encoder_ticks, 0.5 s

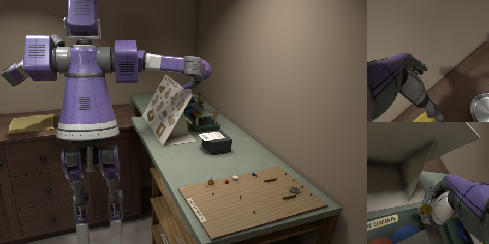R joints 114 102 -119 80 130 -68 -93, 276 -534 110, 0 0 -100, 54 84 0, 22, tips 13 29 124, 25 65 126, 5 66 125, -10 44 55. L joints 68 42 -40 117 44 -99 47, 495 175 245, 0 0 -100, -100 0 0, 96, tips 15 12 123, 21 -106 124, 4 -106 125, -13 -107 122. Torso joints 514. Base. Camera -1440 -176 725, 90 -19 -39, -19 -98 4
3340,3211,698,2963,3532,1274,993,22,13,29,124,25,65,126,5,66,125,-10,44,55,2823,2528,1591,3374,2548,923,2587,96,15,12,123,21,-106,124,4,-106,125,-13,-107,122,514,0,0,2048

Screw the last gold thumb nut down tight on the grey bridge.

3341,3214,721,2960,3521,1253,1007,37,13,19,125,23,76,125,6,74,125,-10,42,60,2822,2528,1591,3374,2548,923,2587,96,15,12,123,21,-106,124,4,-106,125,-13,-107,122,514,0,0,2048
